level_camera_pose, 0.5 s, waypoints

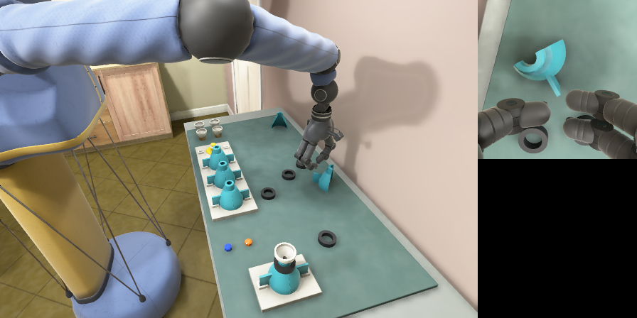R 231 577 769, 0 100 0, -85 0 -53, 13, tips 0 -18 159, 15 17 160, -15 17 160. Base. Camera 668, -3 58 82, 100 6 0
R558644442500600500415500447013t500500500i500500500m500500500 B500500500

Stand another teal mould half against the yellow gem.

R558658443500600501415501447003t500506500i500495500m500495500
